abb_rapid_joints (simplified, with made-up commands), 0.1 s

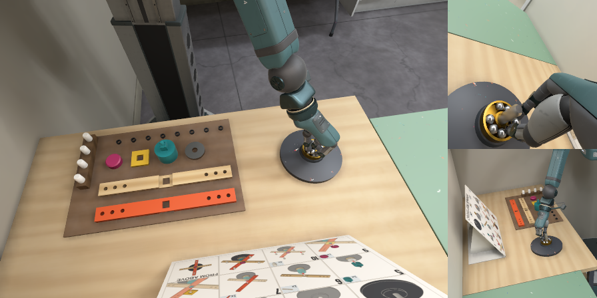R joints -55 78 68 -3 0, 439 571 60, 0 1 -100, 57 82 1, 3, tips 16 33 124, 16 58 126, 7 45 63. Torso joints 820. Base. Camera 774 392 605, -51 -9 -86, -9 99 -5
MoveAbsJ [-55.2,77.6,68.1,-3.1,0.1], v10, fine, tool0;
g_MoveTo 3.4;
Set_thumb [16.2,33.3,124.3];
Set_index [16.3,58.1,125.7];
Set_middle [6.8,45.3,62.8];
Set_torso [820.0];
Set_base [0.0,0.0,0.0];

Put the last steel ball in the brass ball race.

g_MoveTo 7.0;
Set_thumb [16.1,30.2,124.3];
Set_index [15.3,61.6,125.7];
Set_middle [6.8,45.4,62.8];
Set_base [0.2,0.0,0.0];
